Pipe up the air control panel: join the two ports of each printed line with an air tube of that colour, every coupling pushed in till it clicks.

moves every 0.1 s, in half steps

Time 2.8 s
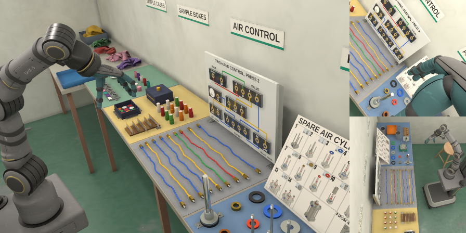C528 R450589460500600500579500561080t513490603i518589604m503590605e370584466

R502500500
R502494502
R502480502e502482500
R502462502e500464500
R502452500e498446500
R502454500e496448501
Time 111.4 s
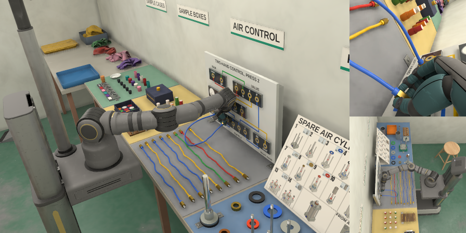C528 R531697599525596512457500590009t514527604i518549605m503549604e474641522

R502492500t500511497i499494498
R502490498t499510497i500495498m500497499
R502488498t499509497
R502486498t499508498i500496499
R502486500
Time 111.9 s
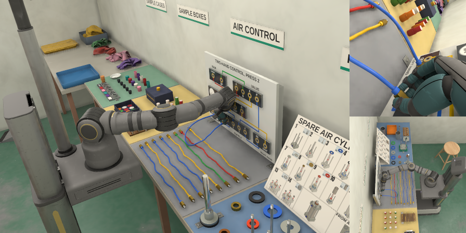C528 R531696599525596512457500590009t514527604i518550605m503549605e474641522

R502486500t499507498
Rt498507498
hold
Ri500497499
hold
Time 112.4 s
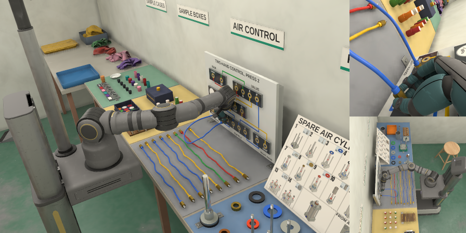C528 R531694599525596512457500590010t514527604i518550605m503549605e474640522

hold
Rt499510497i499495498m501495498
R502496500t500520492i499488495m501492496
R504496501t502530484i499481491m501488494
R506496501t502531484
R509496502i499480491m500487493
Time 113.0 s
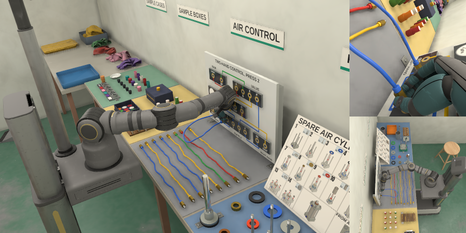C528 R531694599525596512457500590007t514529604i515549605m504549605e474640522

R511496502
R511496502
R509498504
R509498504
hold
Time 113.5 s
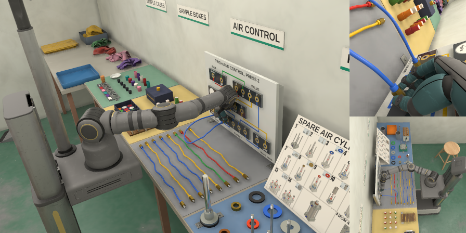C528 R533694599525596512457500590006t516529604i520549605m503547604e474640524

R507496503
R507496503
Rt498530484i496479490m501491495
hold
hold
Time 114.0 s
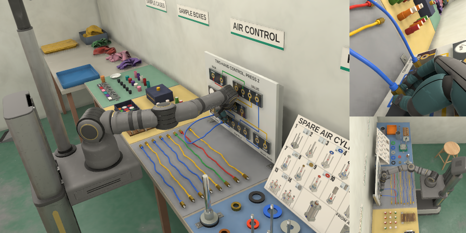C528 R533694599525596512457500590005t517530603i518549606m505546603e474640525

R505498503
hold
hold
R493498497t496525487i499481491m499493497
R484498491t495523490i499483493m499494498
R472498485t494521491i499484493m499495498
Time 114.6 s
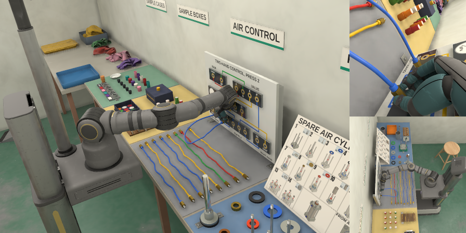C528 R532694599525596512457500590006t514530603i517549606m503547604e474640523

R466498485t495519492i498485494
R473500487t496513495i501490496m501496498
Rt500511497i499491497m501495498
Rt504510497i499492497m501494497
Rt505510497i499493497
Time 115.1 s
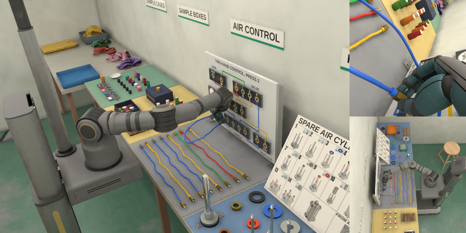C528 R528694597525596512457500590006t507529603i518548605m504548605e473638516

hold
Rt505511497m500495498
Ri499493498
Rt505511497
B501500500
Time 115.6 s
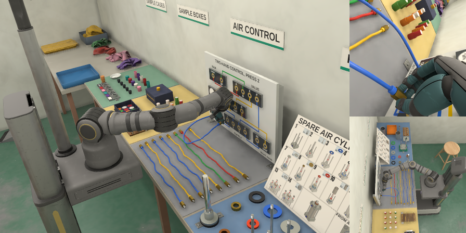C528 R528694597525596512457500590007t510529604i518549606m504548604e473638516

hold
hold
hold
hold
R498500482498508502500t505511497
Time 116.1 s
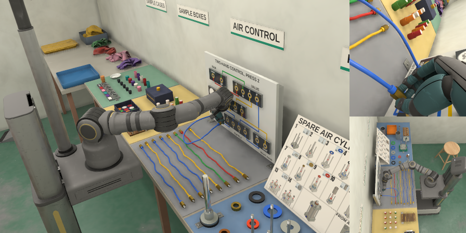C528 R528694597525596512457500590007t510529604i518549606m504547604e473638516

R498500462499518506500
R499500435498530511500
R497500417497540515500
R499500406495546515500
R497502400495548517500t504514495i499490496
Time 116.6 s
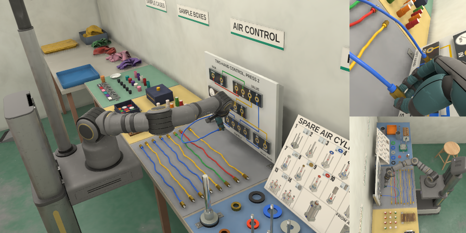C528 R528694583520598505479499598007t512528604i518549606m504546604e471634505

R503504399497548517500t504516494i499489495
R507508398497548517500t504517493i499488495m500496498
R517512398497550517500e472488447
R524518401497550517500t503511496i500491497m500498499e476496456
R536522400499550516500e480502465
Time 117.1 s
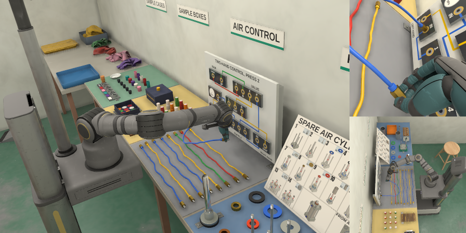C528 R530696564510600499510500599006t513529604i517550606m504546604e465630493

R543528401501548516500
R549532404503546516500
R552534405503546514500
R548530418503540514500
R541524432502534510500
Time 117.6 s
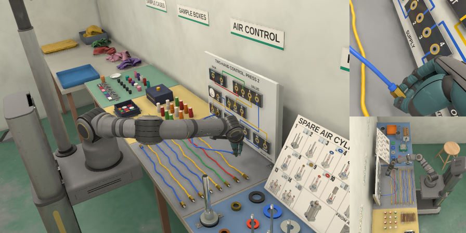C528 R540703543497600500544502590007t513529604i518550606m504547604e463632489

R526514458501522506500
hold
R503502493
hold
hold
R497516496499500496500
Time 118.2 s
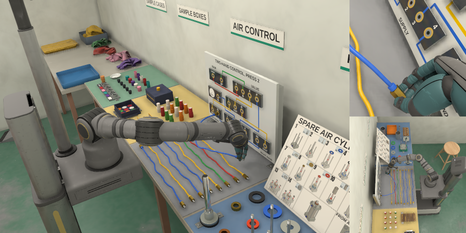C528 R542704539495600500550502586007t513529604i518550606m504547604e464634489

R497532495500500492500
R494546493500500490500
R497546496
R498534498
hold
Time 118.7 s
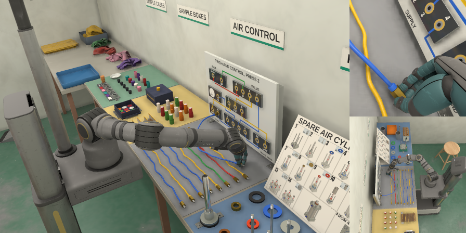C528 R541712538500600500550500586007t513529604i518550606m504547604e463637487

hold
Rt503512496i499489496
Rt503514495i499488495
Rt503515495i499487495m500497499
Rt502508498i500493498m500498500
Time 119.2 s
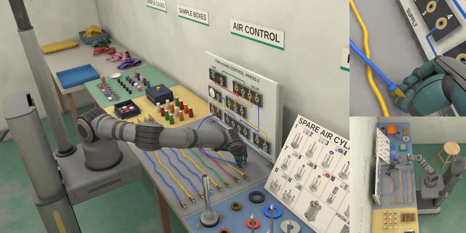C528 R541712538500600500550500586006t513529604i518550606m504547604e463637487

R500504502500500502500t500499500i500500501m500500501
Ri500501500m500501500
Rt500498500i500502500m500502500
R502502500t500498500i500502499m500503499
Rt500498500i500503500m500503500
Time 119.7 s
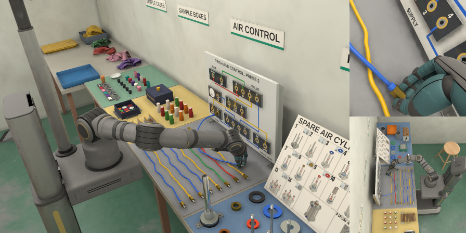C528 R541713539500600500550500586010t513527604i518551606m504548604e463638488

R500492500t500495500i500507499m500506500
R500478500t500496500i500507499m500506501
R500462500i500505500m500505501
R500450500i500501500e494480493
R500448500i500499500e492476493
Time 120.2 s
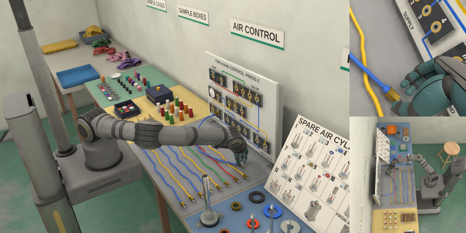C528 R541708538500600500550500586022t513522604i518559605m504556605e463635487

R500454500i500498500m500501500e493476495
R500464500t500500501e495482497
hold
hold
hold
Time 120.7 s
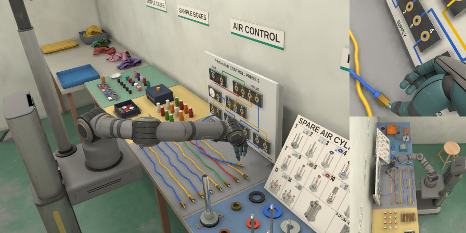C528 R541702538500600500550500586022t513522605i518557605m504556605e462632486

hold
R497518507501500504500
R492536512501500506500
R491554514502498508500
R490560512
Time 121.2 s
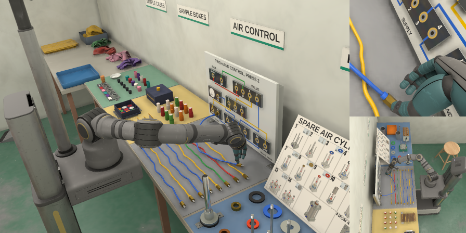C528 R540707540496600501550501587022t513522605i518557605m504556605e463634487

R493554508
R497544505500500502500
R498526500
hold
hold
Rt500504500i500497500m499498501
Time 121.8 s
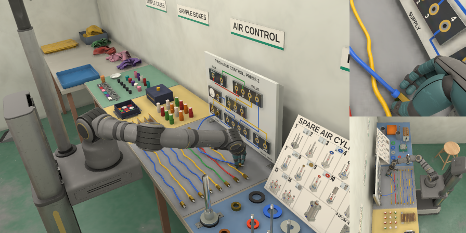C528 R540713541496600501550501587022t513522605i518556605m504556605e464638488

Rt500506500i500495500m500496501
hold
Rt500508499i500495500m500495500
Ri500496500m500495500
R498512498m500494500
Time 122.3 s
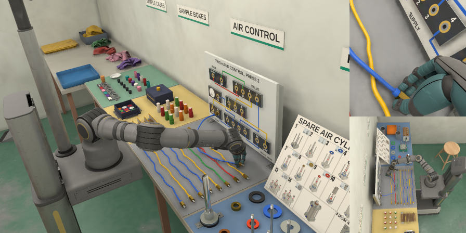C528 R540713541496600501550501587014t513526605i518550606m504554605e464638488

Rt500502499i500499500
Rt501505499i500497499m500499500
Rt501512496i499492497m500497498
Rt502519494i499488496m500495498
Rt502520493i499487495m500493498
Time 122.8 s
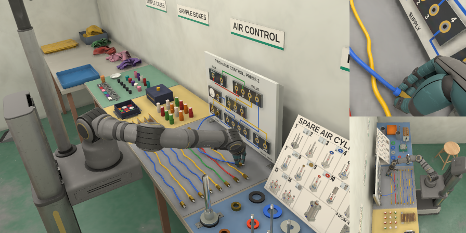C528 R540713541496600502550501587009t512529604i518550605m503552605e464638488

Rm500495498
hold
hold
R496486501
R493464506498496500500
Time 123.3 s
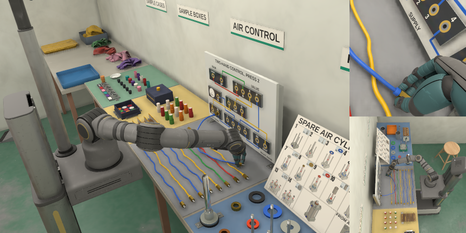C528 R539713541495600501550501587009t512529604i518550605m503552604e464638488

R480440533499482494500i499486494
R465428565498468490500
R448434595497454484500
R439442609494446483500e503466514
R434450614496442482500e508478519
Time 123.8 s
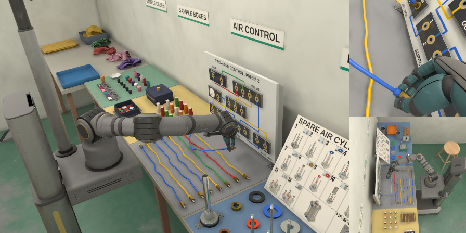C528 R531700556504600499526500597009t512529604i518549605m503552604e463630489

R435454616496440482500e511484524
R435456616498442480500e514486530
R435458618500442480500
R439460617502442479500
R449464615504442481500
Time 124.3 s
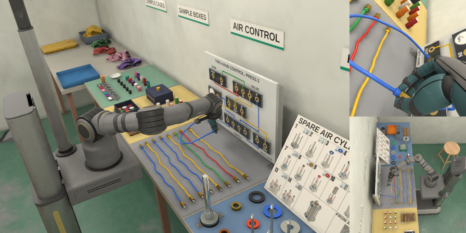C528 R519691579518598503485500599009t512529604i518549605m503552604e466627495

R480476610505444483500
R515490599505450485500t504518493m500496499
R545504578504460489500
R557514555503472493500
R543512530
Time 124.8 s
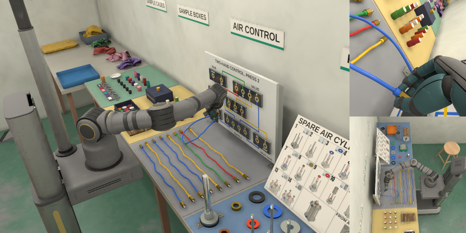C528 R523690597524596512456500590009t512529604i518549605m503552605e472634511

R525508513
hold
hold
hold
R505510497500506500500
R513522495500510500500
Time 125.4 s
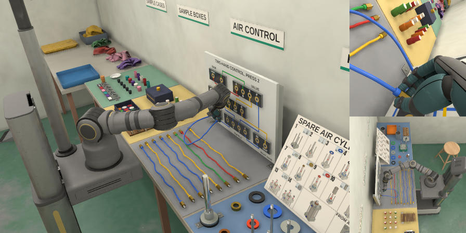C528 R525691598525596512455500589009t512529604i518549605m503552605e473636515

R522530495500514500500
R527528501500514500500
R529518504
R528510508
hold
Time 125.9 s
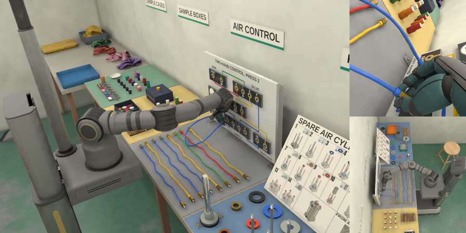C528 R530696598525596510462500593009t512529604i518549605m503552605e474638518

hold
R502498502
hold
hold
R502496500t502517493i499488495m501498499
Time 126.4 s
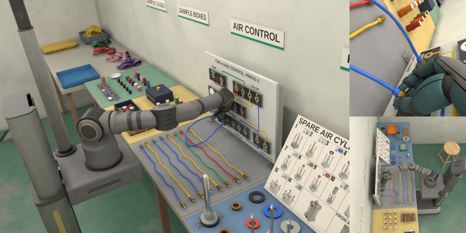C528 R531696599526596510462500593009t513529605i518549605m503551604e474639520

Rt502515495i499490497m500499500
R502492500t501513496i499491497
R500490500t501512496m500499500
R500488500t501510497i499492497
R500488500m500499499
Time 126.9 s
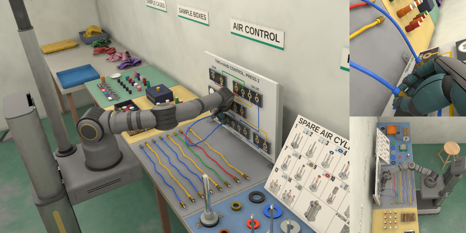C528 R531695599525596510462500593010t514528605i518550605m504552605e474638520

R500488500t500509497
R500490500
Rt499509497m500499500
hold
Ri499493498
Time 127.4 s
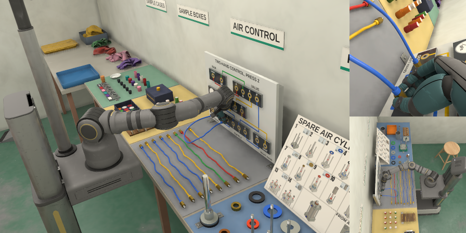C528 R531694599525596510463500593010t514528605i518549605m503552605e474638519

hold
hold
Rt500517494i499488495m501496498
R502498502500498500500t502527488i499481491m501493497
R504498501500496500500t503533483i498477488m501491496
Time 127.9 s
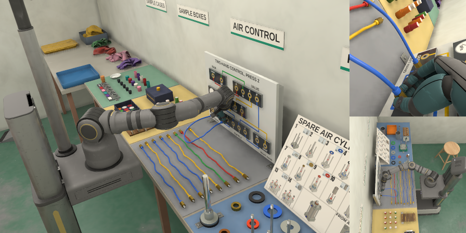C528 R531694599525596510462500593008t513529604i516549605m504551605e474638519

R507498503500494500500
R509498502i501477488
R509498504
R509498504t502532483
R509498504
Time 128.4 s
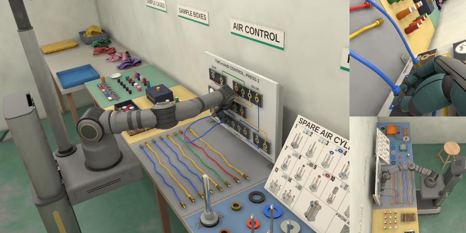C528 R532694599525596510460500592007t515529604i518549605m505550604e474638522

R509498504
R511498504
hold
hold
hold
R504500501t500525489i499482492m499494498
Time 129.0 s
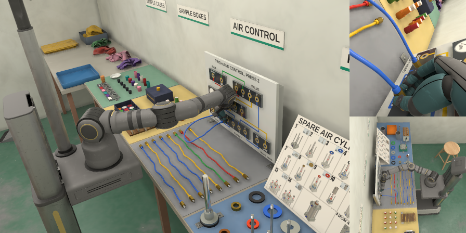C528 R532694599525596510460500592007t515529604i518549605m505550604e474639523

R500500498t499509497i500494498m500498499
Rt500499500i501500500m500501500
Rt500499500i502501500m501502500
Rt500498500i501502500m500502500
R500498498502500498500i500502500m500502500
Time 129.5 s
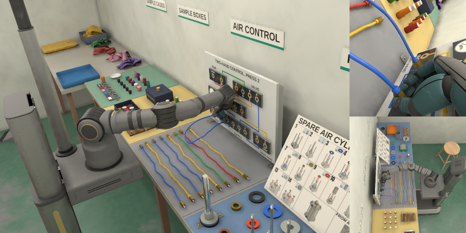C528 R532694599525596511460500592012t515527605i517551606m505552605e474638522

R495500497503498485500t500494500i501506500m500505500e497498466
R491502496506494468500t499495500
R484504493510492451500i500504500m499502501
R482504492512490440500t498499500
R479504490513488436500m499500500
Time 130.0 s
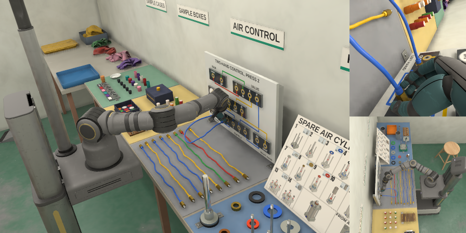C528 R531694598546588516458506590022t514522605i518557606m504557606e472636511

R479504490513488434500
R480506492513486434500
R481510496511486434500
R479514498512484438500
R483508495510484443500
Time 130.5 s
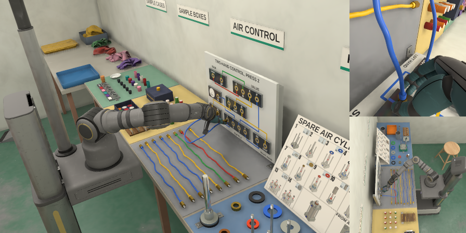C528 R528695598578557528455519587022t513522605i518557606m504557605e469624504

R488502492512484440500
R495498487512486438500
R498502488510488439500
R498504490507490445500
R497504495504492460500
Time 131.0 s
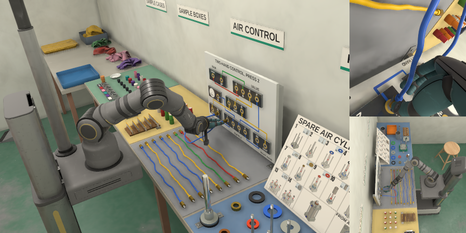C528 R527695596590519540456531584022t513522605i518557606m504557605e468614516

R497502496503496477500
hold
hold
R500500500
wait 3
R500500502
hold
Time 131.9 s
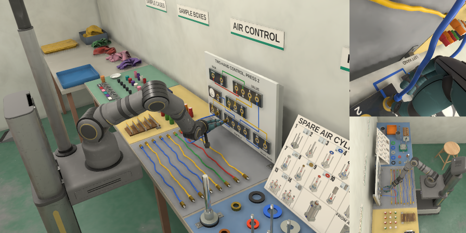C528 R526695596591510541458534584022t513522605i518557606m504557605e469616516

hold
R502500500
hold
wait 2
R500502500t500505500i500495500m500497500
R500502498t500506500i500494500m500496500
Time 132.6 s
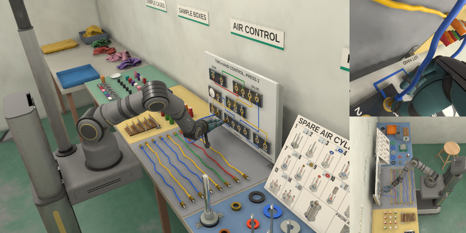C528 R527695596591510541458534584019t513524605i518555606m504556605e469616517

R500502498500498502500t500506500i500494500m500496500
Rt500506500i500494500m500496501
Rt500505500i500494500m500496500
Rt500505500i500494500m500495500
Rt500505500i500493500m500494500
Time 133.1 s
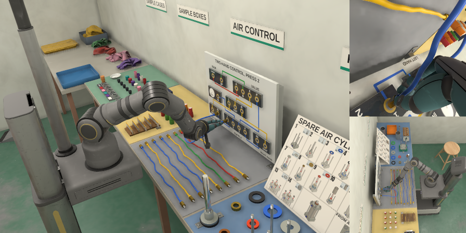C528 R526696596590510542457534584004t513531605i518547606m504549605e469616516

Rt500506500i500493499m500495500
R502498500t500507500i500492498m500495500
R502496502i500494498m500494499
R507494503t500506498m500499499
R513494505t500513496i498490496m500495498
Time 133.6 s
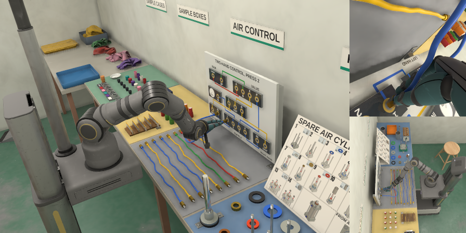C528 R526695596590511542457534584000t513532606i519544606m504544606e469616516

R518494506t501518494i498487495m500494497
R521494510t501521493i498486495m500494498
R523494512
R525496511t500515496i498490496m500499500
R525496511t500512497
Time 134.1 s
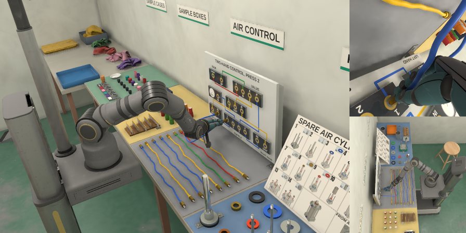C528 R527695596590511542457534584000t513536606i521542605m503539604e469616517

R523498513500500498500t500512496
R521498514
Rt501514496i497493497m500500501
Rt501515495i497493497m500500501
Rt501516495i497492497
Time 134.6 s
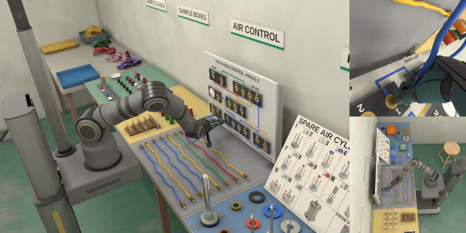C528 R528695596590511542457534583000t512536606i519540605m503537603e469617517

Rt502517494i498491496
Rt502518494i498490496m501500500
hold
hold
R516498509m500501501
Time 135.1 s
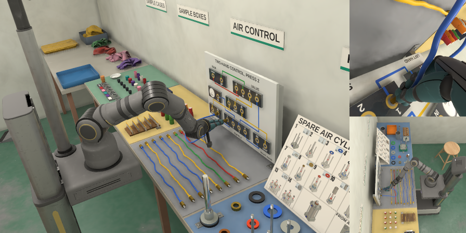C528 R528695596590511542457534583000t512536605i519541605m504536602e469617517

R518498506
R517496505
R520496506
R522496506
R522498508
